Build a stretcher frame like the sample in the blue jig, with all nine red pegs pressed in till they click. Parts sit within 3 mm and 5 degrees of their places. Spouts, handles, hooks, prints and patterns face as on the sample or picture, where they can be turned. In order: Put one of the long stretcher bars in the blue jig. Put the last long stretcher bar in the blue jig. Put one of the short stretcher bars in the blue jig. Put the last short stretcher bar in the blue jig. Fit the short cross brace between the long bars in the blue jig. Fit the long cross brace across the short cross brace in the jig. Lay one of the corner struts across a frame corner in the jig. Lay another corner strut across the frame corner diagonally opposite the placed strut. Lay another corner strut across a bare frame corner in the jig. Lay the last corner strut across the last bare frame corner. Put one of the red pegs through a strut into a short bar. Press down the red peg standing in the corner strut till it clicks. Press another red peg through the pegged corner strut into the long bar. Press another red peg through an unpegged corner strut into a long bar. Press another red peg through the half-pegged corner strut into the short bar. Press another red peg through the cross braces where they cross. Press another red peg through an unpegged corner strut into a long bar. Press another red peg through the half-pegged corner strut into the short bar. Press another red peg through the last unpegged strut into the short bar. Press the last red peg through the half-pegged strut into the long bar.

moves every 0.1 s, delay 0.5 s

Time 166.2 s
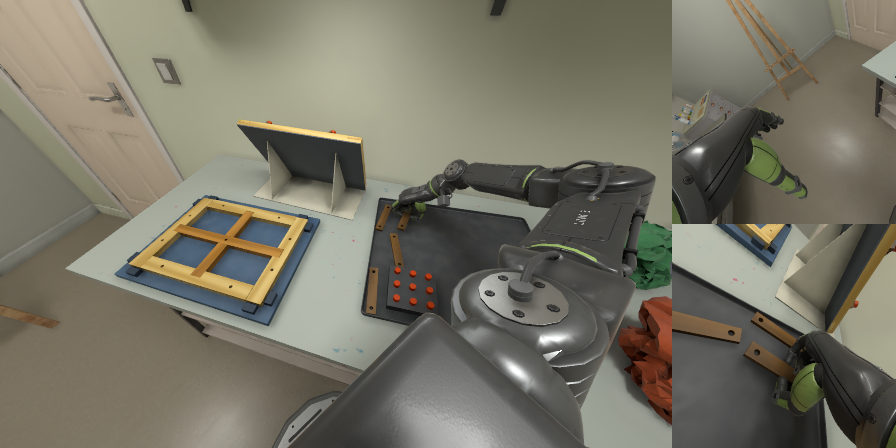C545 R559633388500600500410500545010t517529606i518564607m506543567r490540559l479539554e602554314 L370532212500600499596499471096t515512623i521394624m504394625r487393622l472396602e407523140 E462545

R449498474500508501500i501494498m500501499r499501499l500501499
R448500473499508501500
R449500473500508500500
R449500473500508500500r500502499
R449499474500509501500
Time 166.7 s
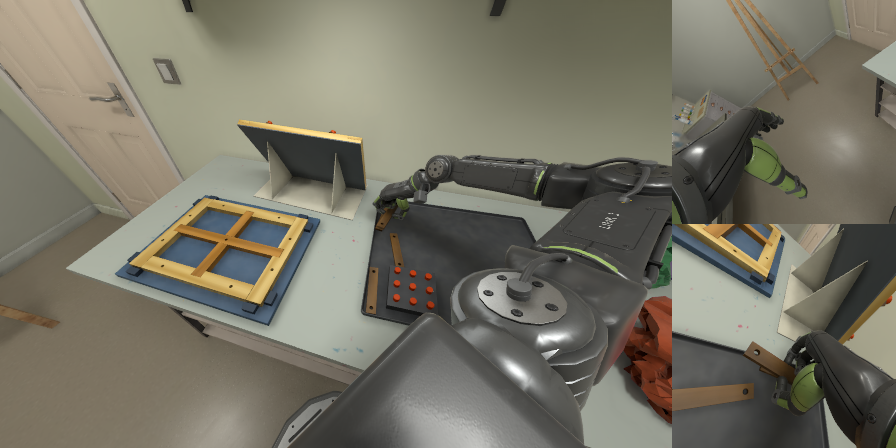C545 R539622377501600500416501554010t517529606i518564607m506544563r490541557l478541552e606551310 L370532212500600499596499471096t515512623i521394624m504394625r487393622l472396602e407523141 E462545

R449499474500509501500
R449499474500508500500e464519530
R449500473500508500500e455518531
R449500473500508500500e449520529
R449500473500508500500e444521526
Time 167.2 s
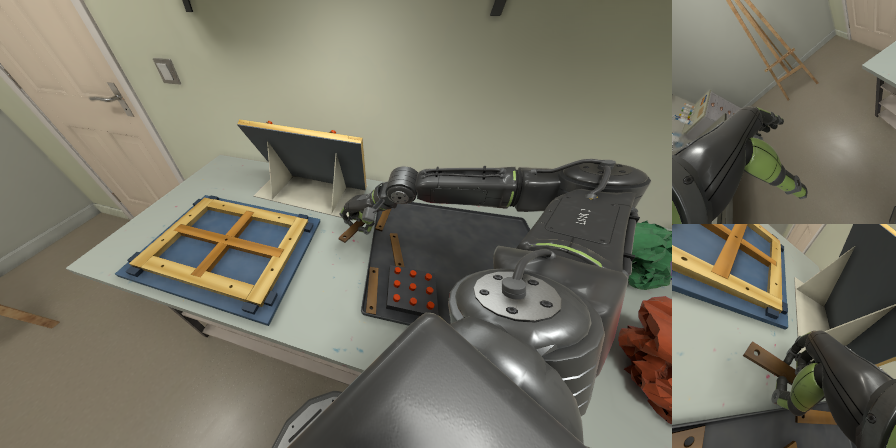C545 R512622362500600500424500565010t517529606i518564608m506545562r490542556l478542551e599555318 L370533212500600499596499471096t515512623i521394624m504394625r487393622l472396602e407523141 E462545

R450500473500508500500e439520522
R450499473500508500500e435518517
R451500473500507500500e433517510
R454501474500507500500e437515504
R458503476500506500500e443513499
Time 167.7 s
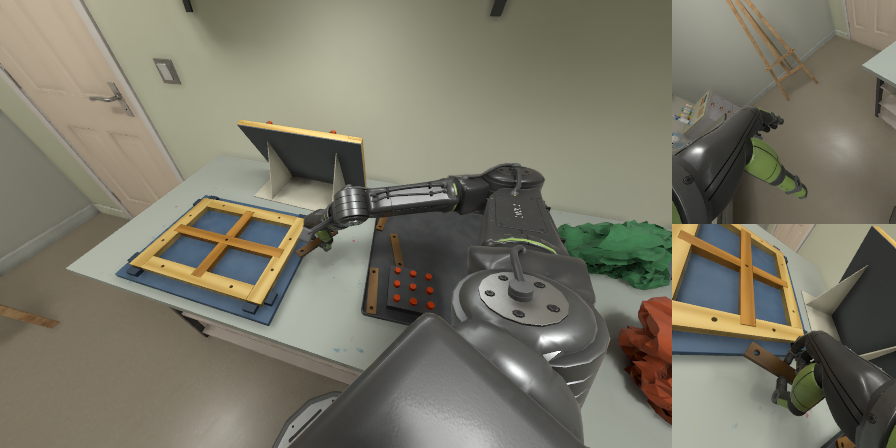C545 R485622347500600500434500575010t517529606i518564608m506545562r490543555l478542551e578566334 L370533212500600499596499471096t515512623i521394624m504394625r487393622l472396602e407523141 E462545

R466503481500505501500e454509496
R475502485500504501500
R484502490500503500500
R490503494500502500500
R495504497
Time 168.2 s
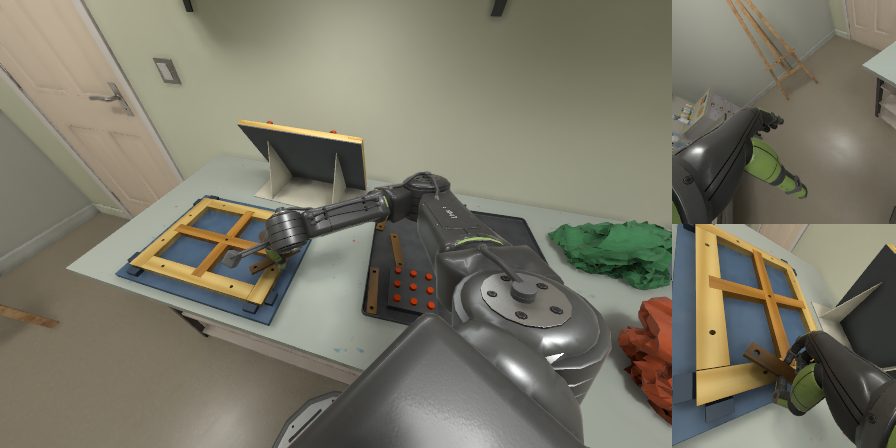C545 R459622333500600500445500584010t517529606i518564608m506545562r490543555l478542551e545575341 L370533212501600499596499471096t515512623i521394624m504394625r487393622l472396602e408523141 E462545

R499504499
hold
hold
hold
hold
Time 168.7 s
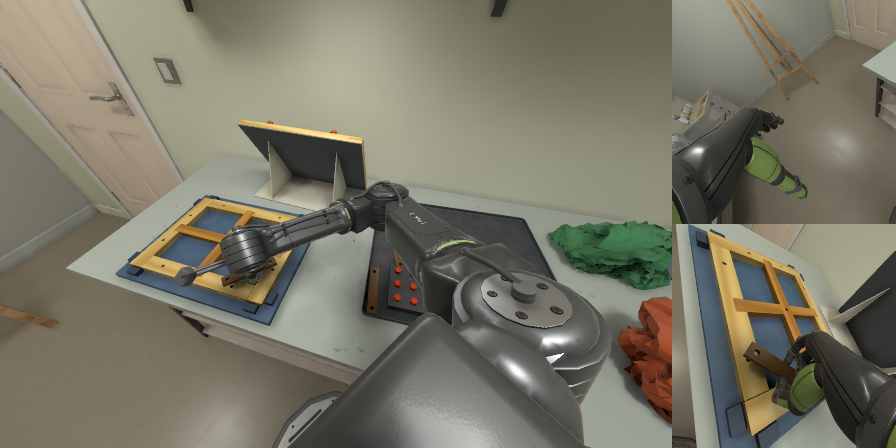C545 R446624326500600500451500587010t517529606i518564608m506545562r490543555l478542551e528579339 L370533212501600499596499471096t515512623i521394624m504394625r487393622l472396602e408523141 E462545

hold
R502500500
R503500501
hold
R502499500
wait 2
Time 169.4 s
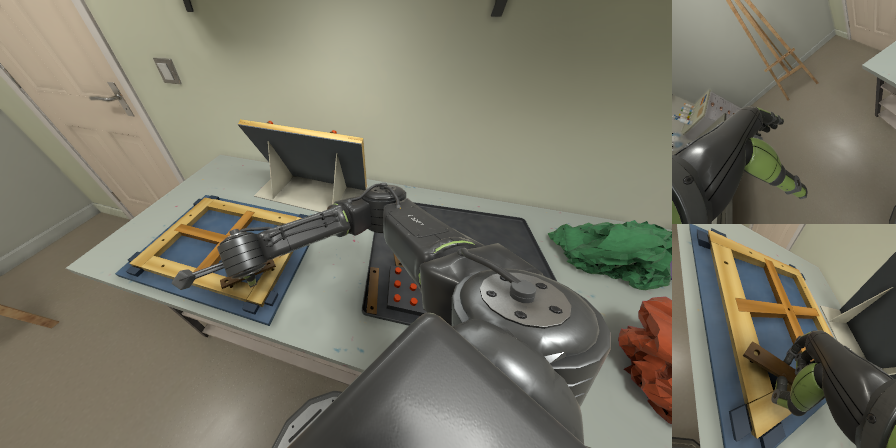C545 R446625326500600500452500587010t517529606i518564608m506545562r490543555l478542551e527580339 L370533212501600499596499471096t515512623i521394624m504394625r487393622l472396602e408523141 E462545

Rt501503499i501493497
hold
hold
R502503500
R503508500
R503508500
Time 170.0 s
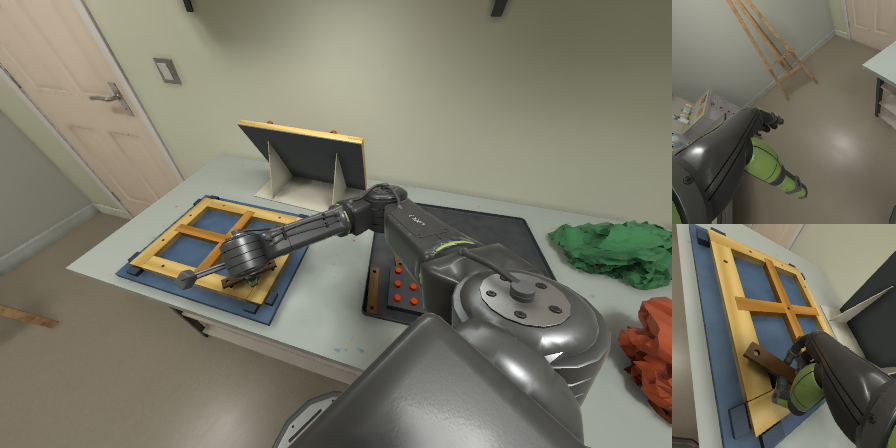C545 R446625326500600500452500587010t517529606i518564608m506545562r490543555l478542551e528580339 L370533212501600499596499471096t515512623i521394624m504394625r487393622l472396602e408523141 E462545

R502506500
R501504500
R501503500
hold
R501501500501499500500
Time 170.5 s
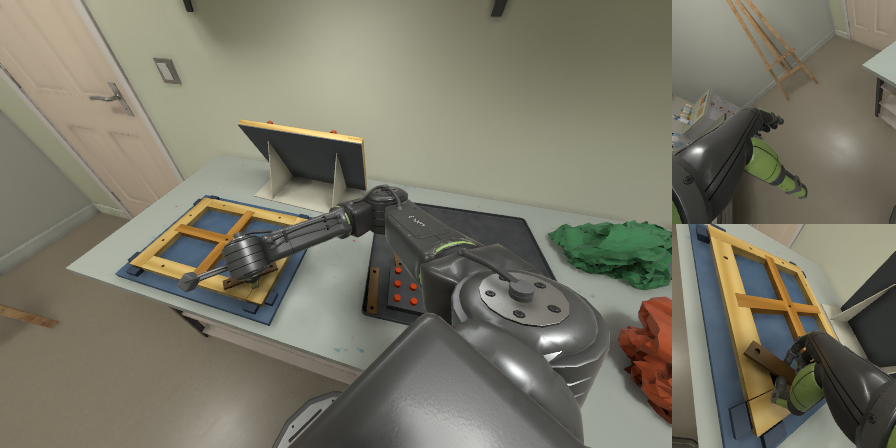C545 R447628326500600500452500587011t518529607i518564607m506545562r490543555l478542551e528581339 L370533212501600499596499471096t515512623i521394624m504394625r487393622l472396602e408523141 E462545

hold
R501500500500500500500
hold
hold
hold
